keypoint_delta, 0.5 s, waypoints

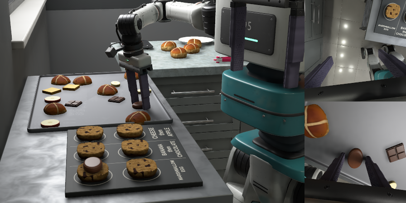R -39 446 1390, 12 99 8, -55 0 84, 58. L 194 193 779, 0 100 0, -48 0 88, 128. Base. Camera 465, 0 30 95, 100 0 0

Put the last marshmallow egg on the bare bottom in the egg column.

R500496499488499518511500483 B500500500
